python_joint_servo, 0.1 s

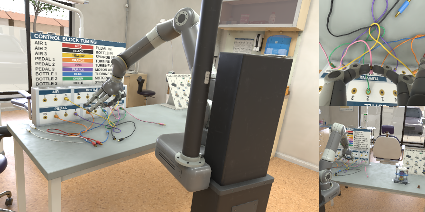R joints 2 28 30 102 -37 36 -77, 668 237 952, 39 15 -91, -36 93 -1, 5, tips 0 -16 159, 30 126 156, 0 12 161, -30 113 167. Torso joints 691. Base. Camera -573 540 1283, 87 -44 -24, -43 -90 10
arm.servo_j([0.034, 0.488, 0.517, 1.783, -0.652, 0.622, -1.340])
arm.gripper.move(0.005)
arm.move_thumb(0.000, -0.016, 0.159)
arm.move_index(0.030, 0.126, 0.156)
arm.move_middle(0.000, 0.012, 0.161)
arm.move_ring(-0.030, 0.113, 0.167)
torso.move(0.691)
base.move(0.000, 0.000, 0.000)

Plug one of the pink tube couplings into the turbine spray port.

arm.servo_j([-0.015, 0.590, 0.458, 1.745, -0.694, 0.542, -1.275])
arm.gripper.move(0.000)
arm.move_thumb(0.000, 0.000, 0.148)
arm.move_middle(0.000, -0.013, 0.143)
